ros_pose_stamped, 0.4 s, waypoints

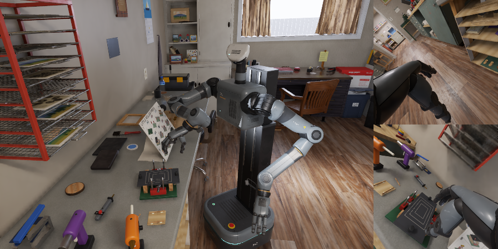R 525 93 953, 15 -2 -99, 95 -28 16, 67, tips 17 7 124, 27 88 125, 6 93 125, -13 40 67. L 240 436 634, 0 -1 -100, -71 -70 0, 96, tips 17 13 122, 29 -106 123, 6 -107 125, -18 -107 121. Base. Camera 902 1078 1568, -38 -83 -41, -90 43 -4
right_pose: {position: {x: 0.5249, y: 0.0935, z: 0.9534}, orientation: {x: 0.797, y: 0.599, z: 0.055, w: 0.056}}
right_gripper: {position: 0.0668}
right_thumb: {thumb_x: 0.0168, thumb_y: 0.0071, thumb_z: 0.1236}
right_index: {index_x: 0.0273, index_y: 0.0876, index_z: 0.1246}
right_middle: {middle_x: 0.0056, middle_y: 0.0932, middle_z: 0.1245}
right_ring: {ring_x: -0.0131, ring_y: 0.0401, ring_z: 0.0667}
left_pose: {position: {x: 0.2395, y: 0.4356, z: 0.6338}, orientation: {x: 0.923, y: -0.385, z: 0.000, w: 0.003}}
left_gripper: {position: 0.0960}
left_thumb: {thumb_x: 0.0169, thumb_y: 0.0127, thumb_z: 0.1219}
left_index: {index_x: 0.0291, index_y: -0.1060, index_z: 0.1235}
left_middle: {middle_x: 0.0056, middle_y: -0.1069, middle_z: 0.1246}
left_ring: {ring_x: -0.0180, ring_y: -0.1070, ring_z: 0.1210}
base: {forward: 0.0000, left: 0.0000, turn_left: 0.000}

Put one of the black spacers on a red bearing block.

right_pose: {position: {x: 0.5247, y: 0.0129, z: 1.0304}, orientation: {x: 0.812, y: 0.580, z: 0.053, w: 0.047}}
right_gripper: {position: 0.0335}
right_thumb: {thumb_x: 0.0168, thumb_y: 0.0213, thumb_z: 0.1236}
right_index: {index_x: 0.0259, index_y: 0.0715, index_z: 0.1246}
right_middle: {middle_x: 0.0056, middle_y: 0.0734, middle_z: 0.1245}
right_ring: {ring_x: -0.0130, ring_y: 0.0401, ring_z: 0.0666}
left_pose: {position: {x: 0.2395, y: 0.4351, z: 0.6340}, orientation: {x: 0.923, y: -0.385, z: 0.000, w: 0.002}}
base: {forward: 0.0000, left: 0.0000, turn_left: -0.001}
